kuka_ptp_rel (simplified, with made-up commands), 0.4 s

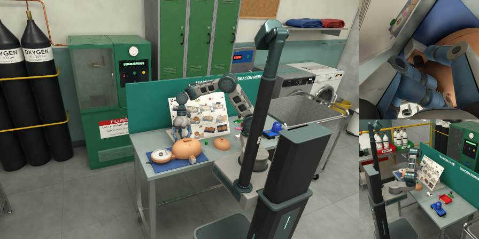R joints 30 -76 32 92 -24 61 -102, 417 253 58, -23 6 -97, -95 19 24, 0, tips 0 20 129, 24 0 160, 0 -19 97, -24 0 160. Torso joints 586. Base. Camera -634 792 836, 79 -39 -47, -42 -91 5

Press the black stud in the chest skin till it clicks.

PTP_REL {A1 -0.19, A2 0.26, A3 -0.44, A4 -0.12, A5 -0.40, A6 0.53, A7 0.40}
SET_index({index_x -3.6, index_y 0.0, index_z -1.6})
SET_ring({ring_x 3.5, ring_y 0.0, ring_z -1.6})
